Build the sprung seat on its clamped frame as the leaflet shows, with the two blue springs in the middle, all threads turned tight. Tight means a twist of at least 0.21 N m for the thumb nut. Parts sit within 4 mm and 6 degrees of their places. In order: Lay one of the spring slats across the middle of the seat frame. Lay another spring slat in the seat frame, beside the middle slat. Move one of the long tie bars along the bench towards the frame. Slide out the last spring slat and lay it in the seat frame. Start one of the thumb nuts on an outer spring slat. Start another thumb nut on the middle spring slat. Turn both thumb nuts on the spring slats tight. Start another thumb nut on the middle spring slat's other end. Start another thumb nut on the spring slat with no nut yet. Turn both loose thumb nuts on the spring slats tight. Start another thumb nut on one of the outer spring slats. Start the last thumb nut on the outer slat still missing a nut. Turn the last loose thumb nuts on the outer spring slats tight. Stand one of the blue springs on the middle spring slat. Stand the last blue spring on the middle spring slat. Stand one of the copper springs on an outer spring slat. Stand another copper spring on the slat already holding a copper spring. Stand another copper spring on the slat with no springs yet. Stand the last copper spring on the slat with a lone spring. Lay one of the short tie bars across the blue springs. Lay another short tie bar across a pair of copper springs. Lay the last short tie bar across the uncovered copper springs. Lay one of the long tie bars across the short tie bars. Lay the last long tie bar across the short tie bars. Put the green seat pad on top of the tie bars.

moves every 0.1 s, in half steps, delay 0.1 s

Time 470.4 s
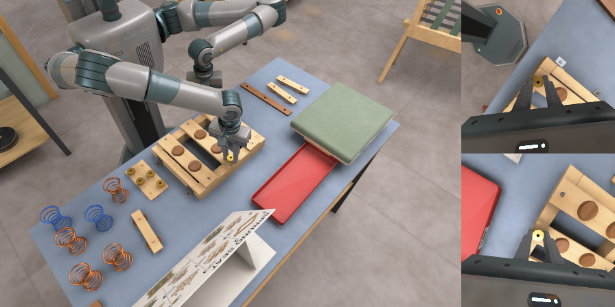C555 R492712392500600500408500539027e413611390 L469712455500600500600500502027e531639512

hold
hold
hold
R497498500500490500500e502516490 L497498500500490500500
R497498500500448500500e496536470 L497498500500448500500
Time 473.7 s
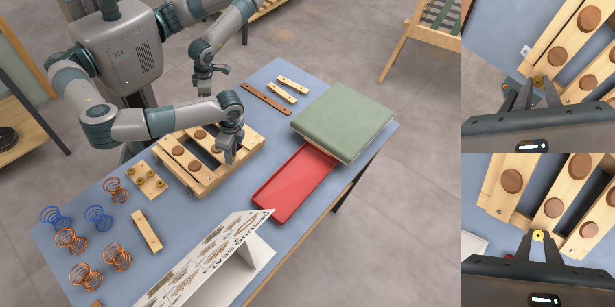C555 R492712393500600500540500592027e409641373 L469712455500600500502500400027e521612513

R497498500500596500500e504486508 L497498500500596500500e514526500
R497498500500630500500 L497498500500630500500
R497498500500644500500 L497498500500646500500
R497498500500652500500 L497498500500652500500e520542499
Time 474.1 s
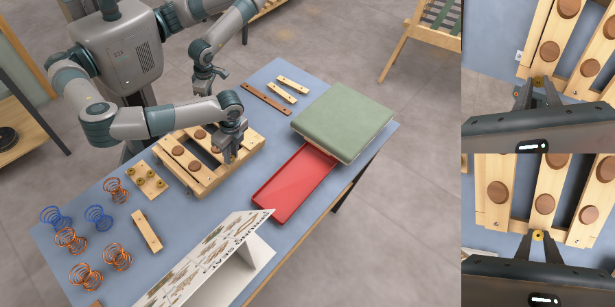C555 R492712393500600500579500562027e409638374 L469712455500600500454500411027e523616513

R497498500500656500500 L497498500500656500500
R497498500500658500500 L497498500500658500500e516536499
R497498500500658500500 L497498500500658500500
R497498500500658500500e507476515 L497498500500658500500e514534500
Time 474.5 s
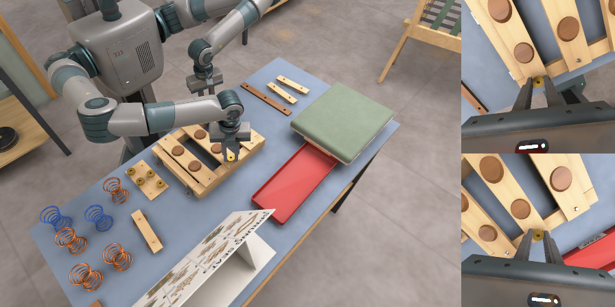C555 R492712393500600500598500481027e409634375 L469712455500600500403500476027e526622513

R497498500500660500500 L497498500500660500500
R497498500500660500500 L497498500500660500500e513534499
R497498500500660500500 L497498500500660500500
R497498500500660500500 L497498500500660500500
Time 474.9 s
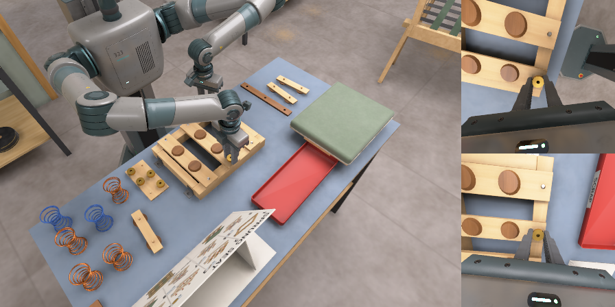C555 R492712393500600500549500413027e410630377 L469712455500600500419500559027e528627513

R497498500500660500500 L497498500500660500500e510532500
R497498500500660500500e509470521 L497498500500660500500
R497498500500660500500 L497498500500658500500
R497500500500658500500 L497498500500658500500
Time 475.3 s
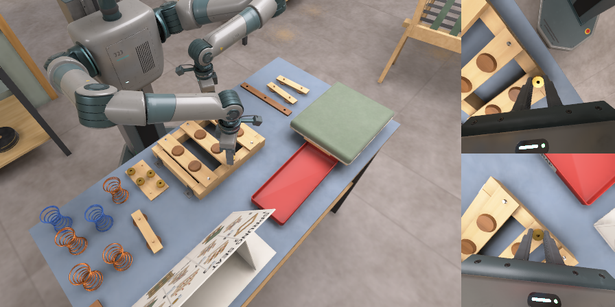C555 R492712393500600500464500407027e410624379 L469712455500600500494500600027e529632513

R497500500500654500500 L497498500500656500500e508530499
R497500500500652500500 L497498500500654500500
R497500500500652500500 L497498500500652500500
R497500500500652500500 L497498500500652500500e505528496
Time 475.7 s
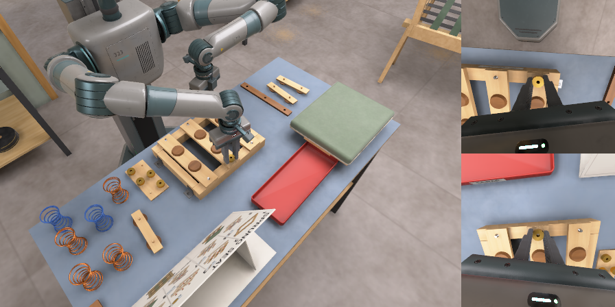C555 R492712392500600500406500465027e411619383 L469712455500600500571500570027e531637513

R497500500500652500500 L497498500500652500500
R497500500500624500500e514472532 L497498500500624500500
R497498500500578500514 L497498500500578500514
hold
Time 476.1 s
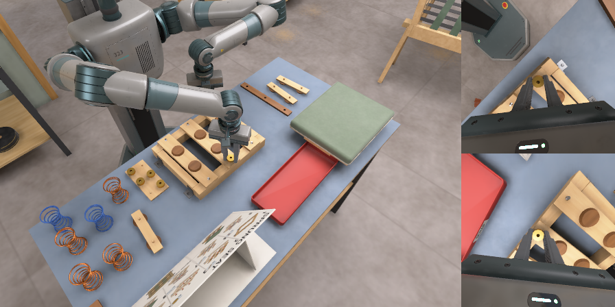C555 R492712393500600500409500540027e412614387 L469712455500600500600500501027e531640512

hold
L497500500
R497498500
R497498500500470500500e499528480 L497500500500470500500
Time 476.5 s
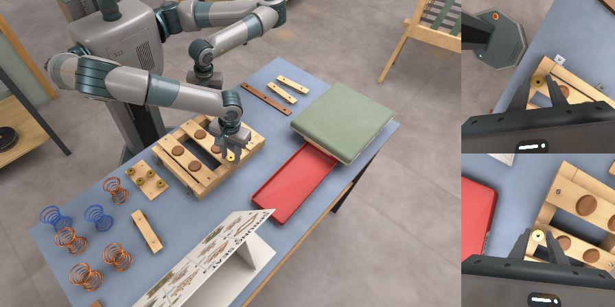C555 R492712393500600500413500549041e413613388 L469712455500600500600500492041e531640512

R497498500500424500500e495546465 L497498500500424500500
R497498500500382500500 L497498500500382500500
R498498499500358500500 L497498500500358500500e495474504
R497498500500348500500 L497498500500348500500
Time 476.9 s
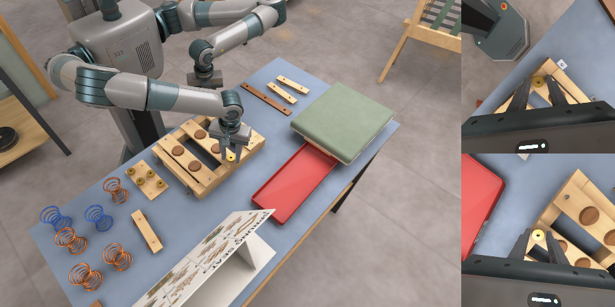C555 R492712393499600500401499510041e411619383 L469712455499600500595501532041e531638513

R497498500500346500500 L499498502500344500500
R497498500500344500500 L499498502500344500500e492472501
R497500500501344498500 L497498500501344498500
R498498499501344498500 L497498500501344498500
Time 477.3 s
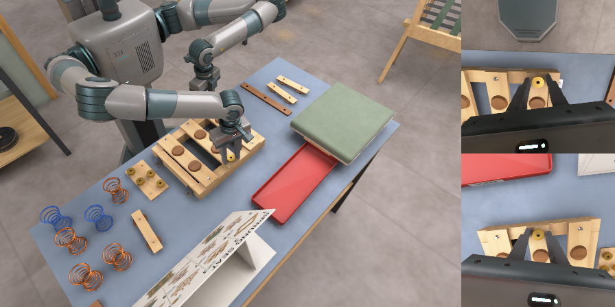C555 R492712393499600500427499432041e410626379 L469712455499600500539501592041e530633513

R496498499500344500500e499534484 L497498500500344500500
R497498500500344500500 L497498500500344500500
R497498500500344500500 L499498502500344500500e492472501
R499498502500344500500 L497498500500344500500
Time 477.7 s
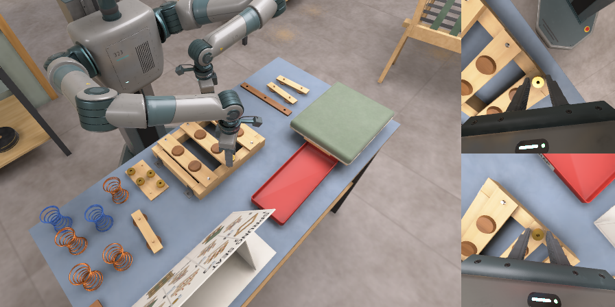C555 R492712393500600500503500400041e410630376 L469712455500600500456500590041e529629513

R497500500500346500500 L497498500500344500500
R497498500500346500500 L498498499500344500500e490468503
R497498500500344500500e502526494 L499498502500344500500
R499498502500344500500 L497498500500344500500
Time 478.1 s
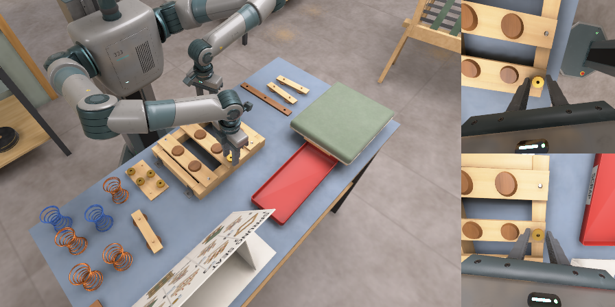C555 R492712393500600500577500437041e409635374 L469712455500600500403500525041e527624513

R497498500500344500500 L497498500500344500500
R499498502500344500500 L497498500499344502500e487470501
R497500500500344500500 L497498500499344502500
R497498500500344500500 L497498500500344500500
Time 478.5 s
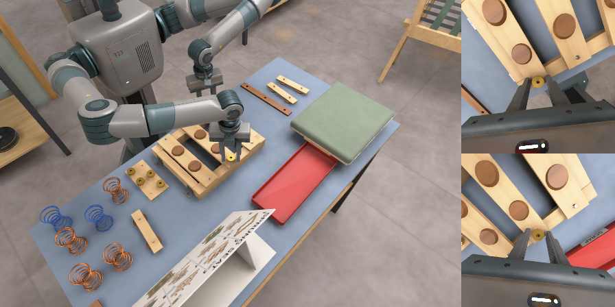C555 R492712393500600500599500517041e409639373 L469712455500600500418500443041e525618513

R497498500499344502500 L499498502500344500500e484466498
R497498500499374502500 L497498500500374500500
R497498500500420500473 L499498502500420500473
R499498502500462500500
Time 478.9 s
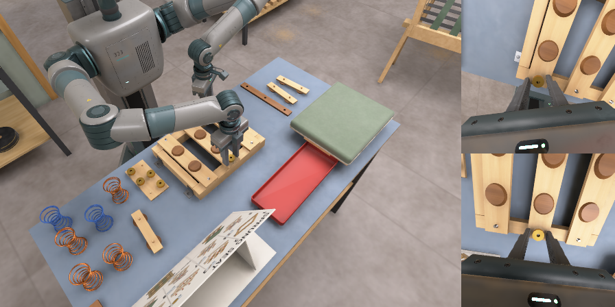C555 R492712392500600500557500582039e409641373 L469712455500600500482500402041e522613513

hold
hold
hold
hold
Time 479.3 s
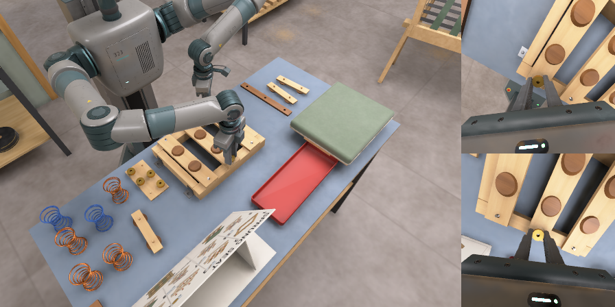C555 R492712393500600500549500587027e409642373 L469712455500600500492500400027e522613513

R497500500500546500500e504490505 L497498500500546500500
R497500500500594500500 L497498500500592500500
R497500500500632500500 L497498500500630500500
R497500500500646500500 L497498500500646500500e517538500
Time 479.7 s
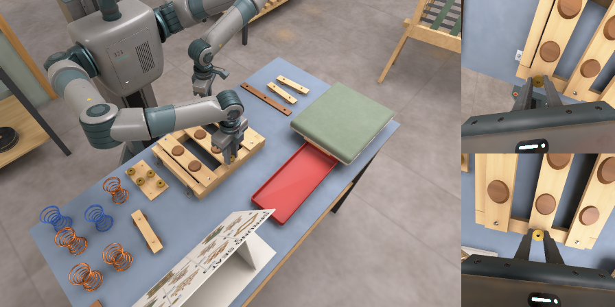C555 R492712393500600500578500563027e409640373 L469712455500600500456500410027e523616513

R497500500500650500500 L497498500500650500500
R497500500500652500500 L497498500500652500500
R497500500500654500500 L497498500500652500500e516538499
R497500500500656500500 L497498500500656500500
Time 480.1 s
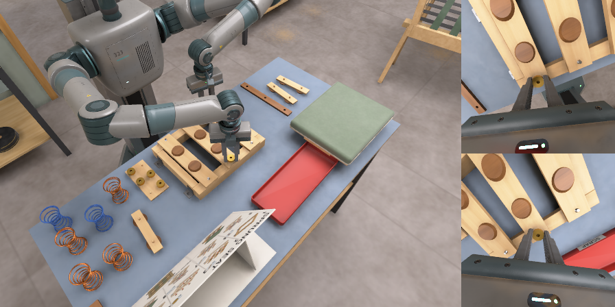C555 R492712393500600500599500486027e409637374 L469712455500600500404500472027e526622513

R497500500500658500500 L497498500500658500500e513532499
R497500500500658500500e506476512 L497498500500660500500
R497500500500658500500 L497498500500660500500
R497500500500660500500 L497498500500660500500
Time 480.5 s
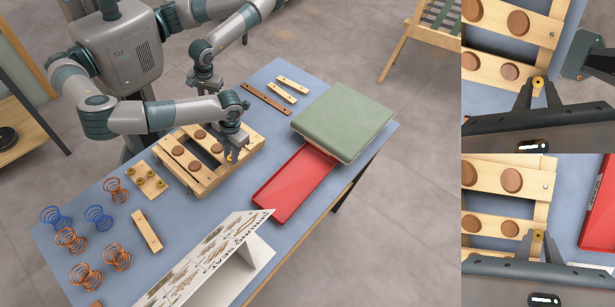C555 R492712393500600500553500415027e409633375 L469712455500600500416500555027e528627513

R497500500500660500500 L497498500500660500500e510534497
R497500500500660500500 L497498500500658500500
R497500500500658500500 L497498500500658500500
R497500500500656500500e508470520 L497498500500656500500e508528499
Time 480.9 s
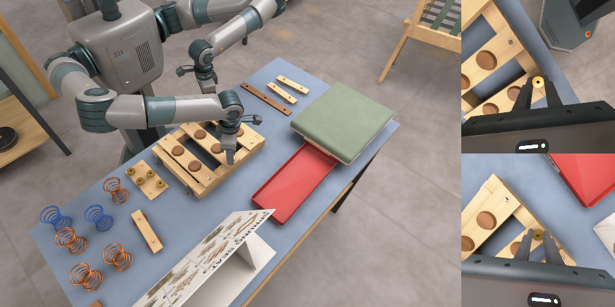C555 R492712393500600500469500405027e410629377 L469712455500600500488500599027e529632513

R497500500500654500500 L497498500500654500500
R497500500500652500500 L497498500500652500500
R497500500500652500500 L497498500500652500500e507528497
R497500500500652500500 L497498500500652500500
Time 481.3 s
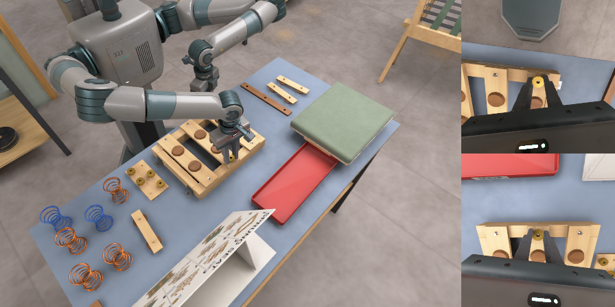C555 R492712393500600500409500460027e410623380 L469713455500600500566500575027e530636512

R497500500500652500500 L497498500500652500500
R497500500500652500500 L497498500500652500500e507526500
R497500500500634500500 L497498500500634500500
R497500500500592500500 L497498500500592500500
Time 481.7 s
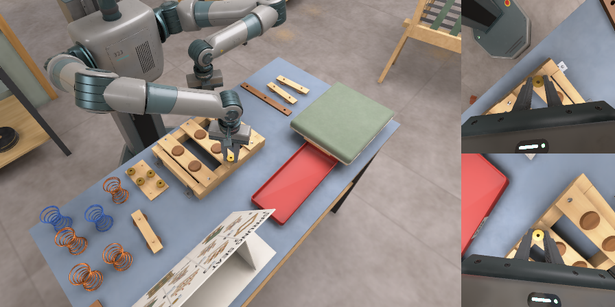C555 R492712393500600500408500539027e411617384 L469713455500600500600500503027e531640512

R497500500499548502514 L497498500500548500514
hold
hold
hold
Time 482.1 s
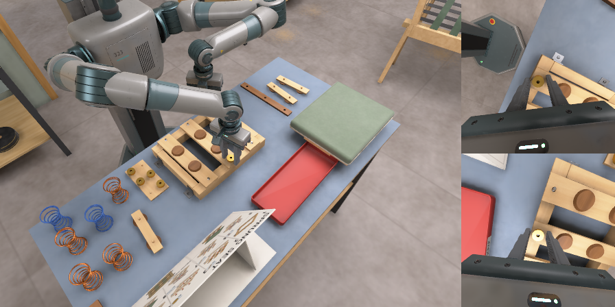C555 R492713393499600500418500558041e412616386 L469712455500600500598500482041e531641512

R497496500500482500500 L497498500500482500500
R497496500501438498500 L497498500500440500500
R497498500501394498500 L497498500500394500500e499484504
R497498500500364500500 L497500500500362500500
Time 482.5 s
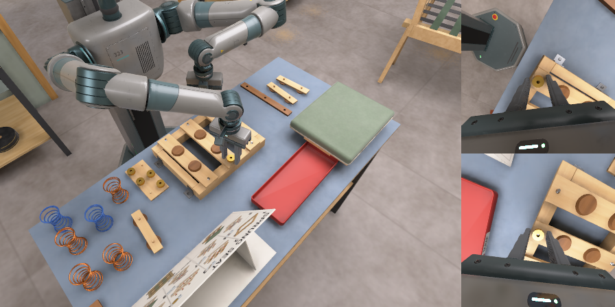C555 R492712393500600500406500535041e411618384 L469712455500600500600500507041e531640512

R497498500500350500500 L497498500500350500500
R497498500500346500500e498538479 L499498502500346500500e495474504
R497498500500344500500 L499498502500344500500
R497498500500344500500 L499498502500344500500
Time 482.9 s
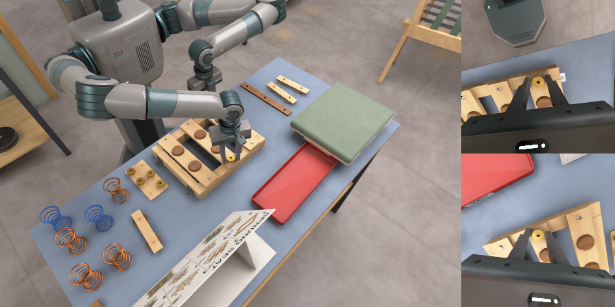C555 R492712393499600500411499455041e411623380 L469713455500600500562500578041e530636513

R497498500500344500500 L497498500500344500500e493474503
R497498500500344500500 L497498500500344500500
R497498500500344500500 L497498500500344500500
R497498500500344500500 L497498500500344500500e490470500
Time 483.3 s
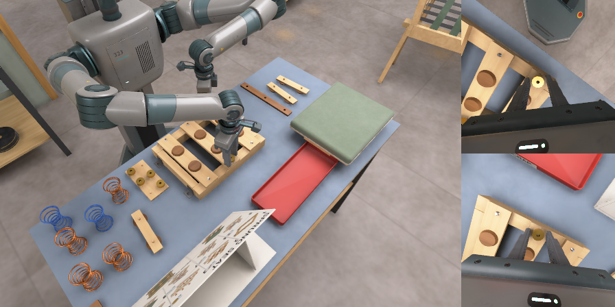C555 R492712393499600500476499403041e410629377 L469713455500600500482500598041e529631513

R497498500500344500500 L497498500500344500500
R497500500500344500500e501528491 L497498500500344500500
R497500500502344501500 L497498500500344500500
R499498502502344501500 L497498500502344501500
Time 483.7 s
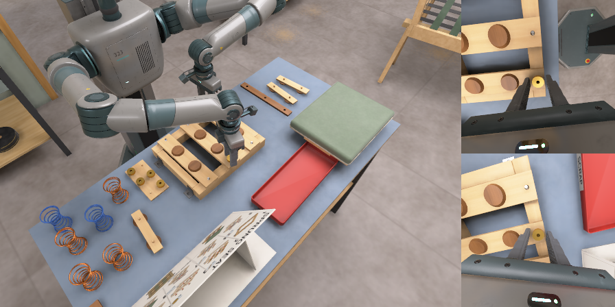C555 R492712392500600499558500418041e409633375 L469713455500600499414500551041e528626513

R499498502502344501500 L497498500502344501500e490474498
R499498502500344500500 L498498499500344500500
R498498499500344500500 L499498502500344500500e486466500
R497498500500344500500 L497498500500344500500
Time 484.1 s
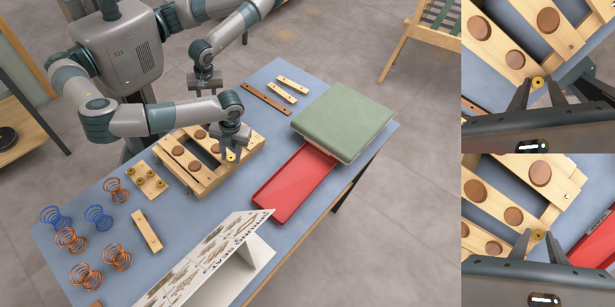C555 R492712393500600500599500490041e409638374 L469713455500600500405500468041e526621513

R497498500500344500500 L499498502500344500500
R497498500500344500500e504520498 L497498500500344500500e483468496
R497500500500362500500 L499498502500362500500
R497498500500406500500 L497498500500406500500
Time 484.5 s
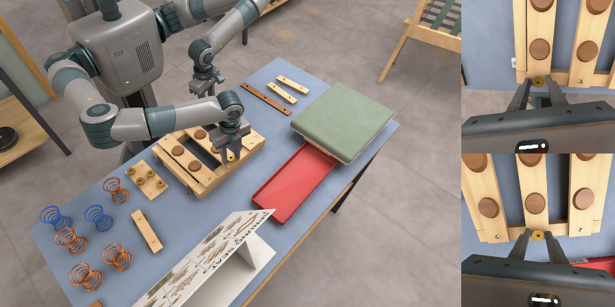C555 R492712392500600500574500568041e409641373 L469713455500600500461500408041e523616513

R497498500500452500473 L499498502500450500473
R499498502500482500500
hold
hold
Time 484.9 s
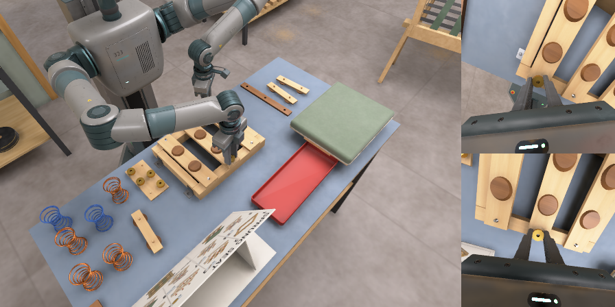C555 R492712393500600500558500582027e409641373 L469713455500600500482500402027e523615513

R497498500500518500500 L497498500500518500500
R497498500500560500500 L497498500500560500500
R497498500500604500500 L497498500500604500500e515524503
R497498500500634500500 L497498500500634500500
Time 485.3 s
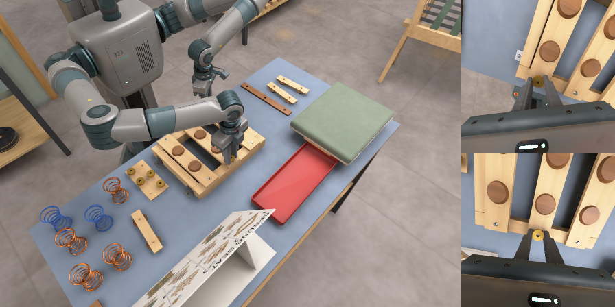C555 R492712393500600500576500565027e409641373 L469713455500600500458500409027e524616513

R497498500500646500500 L497498500500646500500
R497498500500652500500e504480508 L497498500500650500500e516536502
R497498500500652500500 L497498500500652500500
R497498500500654500500 L497498500500654500500
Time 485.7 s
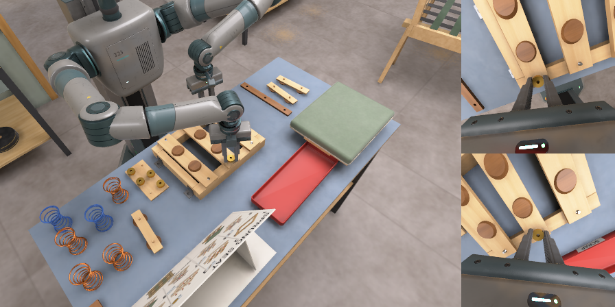C555 R492712393500600500599500490027e409637374 L469713455500600500405500467027e526622513

R497498500500652500500 L497498500500654500500e514534500
R497498500500652500500 L497498500500652500500
R497498500500652500500 L497498500500652500500
R497498500500652500500e507476515 L497498500500652500500e513532499
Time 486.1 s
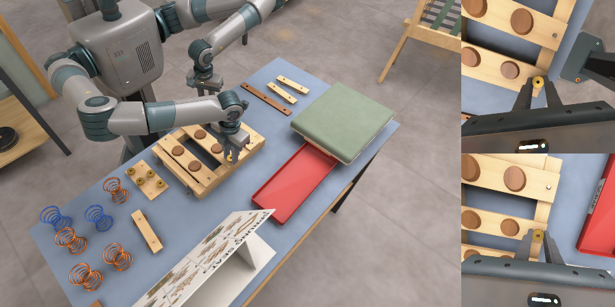C555 R492712393500600500559500419027e409634375 L469713455500600500413500549027e528627513

R497498500500654500500 L497498500500654500500
R497498500500654500500 L497498500500654500500e508528499
R497498500500654500500 L497498500500652500500
R497498500500652500500 L497498500500652500500
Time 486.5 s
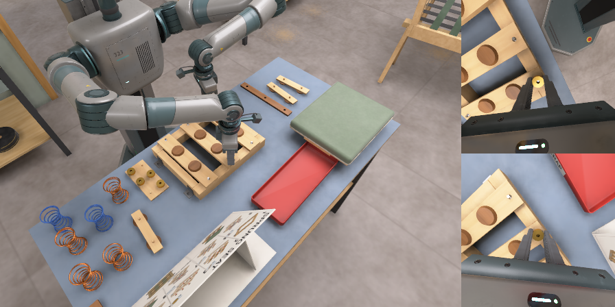C555 R492712393500600500479500402027e410629377 L469713455500600500478500598027e529631513

R497498500500652500500 L497498500500652500500e507528497
R497498500500652500500 L497498500500652500500
R497500500500652500500e511470522 L497498500500654500500
R497500500500652500500 L497498500500654500500
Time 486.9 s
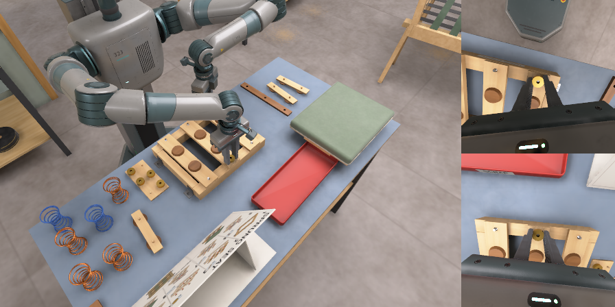C555 R492712392500600500414500450027e410624379 L469713455500600500557500582027e530636513

R497500500500652500500 L497498500500654500500e507526500
R497500500500644500500 L497498500500644500500
R497498500500624500500 L497498500500622500500
R497498500500598500500 L497498500500598500500
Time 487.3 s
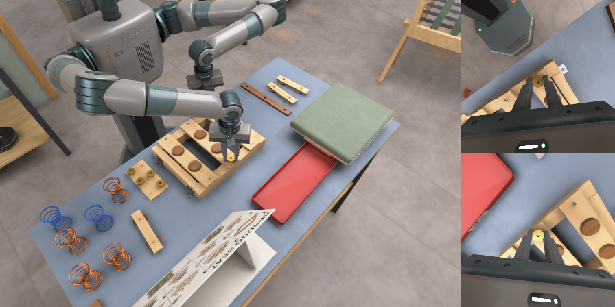C555 R492712392500600500403500526027e411619383 L469713455500600500599500516027e531639512

R497498500500576500500 L497498500500576500500
R497498500500560500500 L497498500500560500500
R497498500500546500500 L497498500500544500500
R497498500500532500500 L499498502500532500500
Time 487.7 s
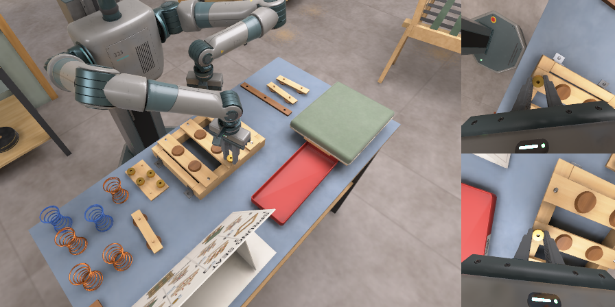C555 R492712392500600500419500559027e412617385 L469713455500600500598500480027e531642512

R497498500500520500500
hold
hold
hold
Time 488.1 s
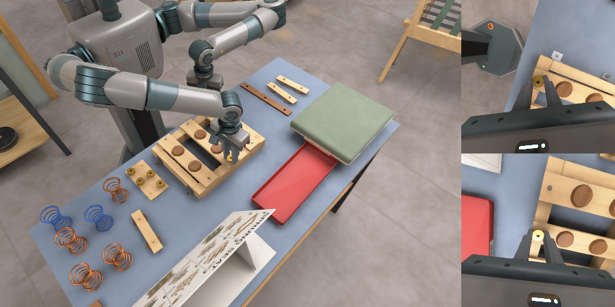C555 R492712392500600500424500565027e412616385 L469713455500600500596500473027e532642512

R497498500500504500514 L499498502500504500514
hold
hold
hold
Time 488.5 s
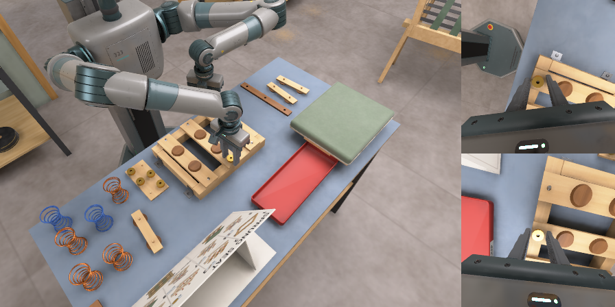C555 R492713392500600500425500566041e412616385 L469713455500600500596500472041e532642512

hold
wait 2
R497488500 L497486500e497486500
R497476500 L496470499
R492452497500494500500 L495434497498496499500
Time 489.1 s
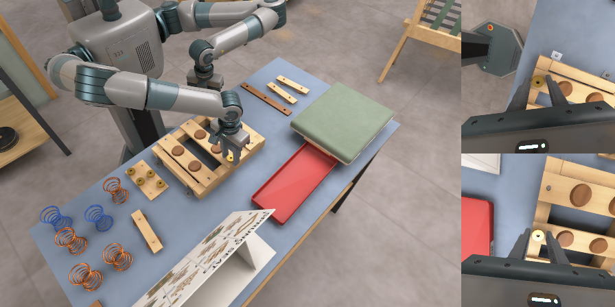C555 R492711392500600500425500566041e412615386 L469711455499600500596501472041e531640512

R485430490500486500500 L489400492498488499500
R466412471500468500500 L478380475500468500500
R443402452500446500500 L462380454500442500500e457408460
R416408428500422500500 L443410425502408501500e441410427
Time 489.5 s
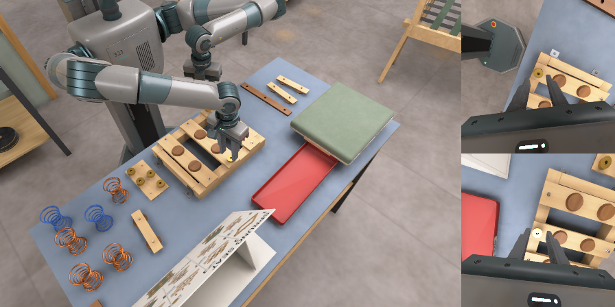C555 R489699389500600500416500555041e406610384 L467695452500600499599500485041e528629511

R395420409500402500500 L425446401501380498500e427414402
R380436396500388500500 L414482386502360501500e417430385
R375452390500378500500 L409506379500350500500e409442379
R370466386499374502500 L410518378500346500500e402450382
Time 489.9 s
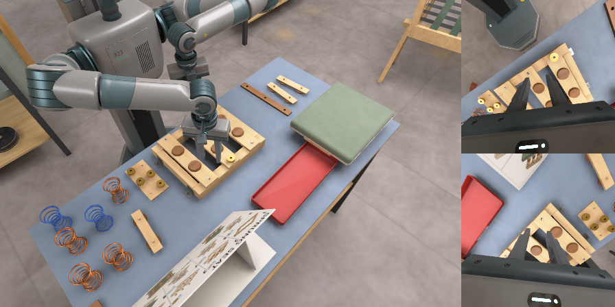C555 R471688374501600500400501501041e386609372 L455689436500600501585500553041e515616494

R370476386499372502500 L410524378498346499500e395458385
R369482388499372502500 L410526378498346499500e387462389
R369486388499370502500 L410526378498346499500e381470394
R371488387499372502500 L412528379498348499500e378478399
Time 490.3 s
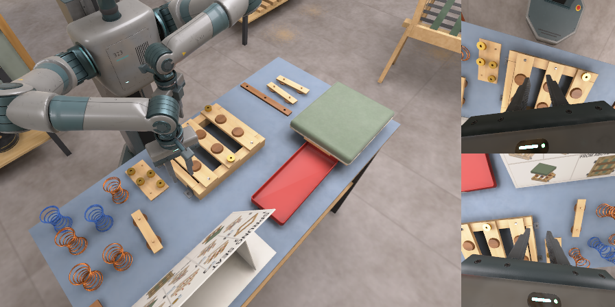C555 R451685355501600500423500436041e365615362 L441693416500600501517499599041e498609476

R373488389499374502500 L412532382496350499500e374486404
R375490392499376502500 L415542384496352499500e374498409
R378490395499378502500 L419554386496356499500e372514410
R385490402499386502500 L428570401497372500500e382530417
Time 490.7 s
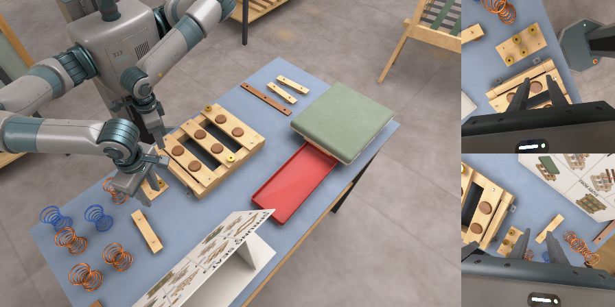C555 R431684337501600500482500402041e348621357 L427699397500600501439499580041e477607461

R397492413499398502500 L441586417497394500500e403544426
R419492431499418502500 L459586444497426500500e438554442
R443494452499440502500 L476574468497456500500e474560457
R465494473499464502500 L489550488497478500500e500554473
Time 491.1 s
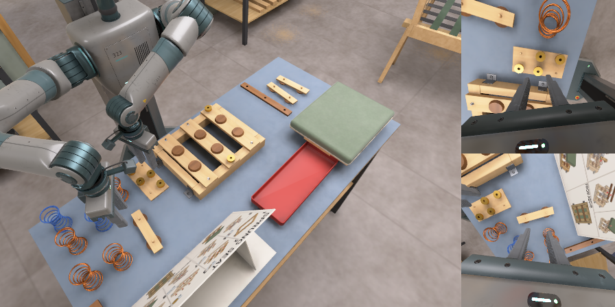C555 R417683324500600500531500405041e338626355 L419712385500600501409500542041e465614451

R484496488499482502500 L498526496
L499510502
hold
hold
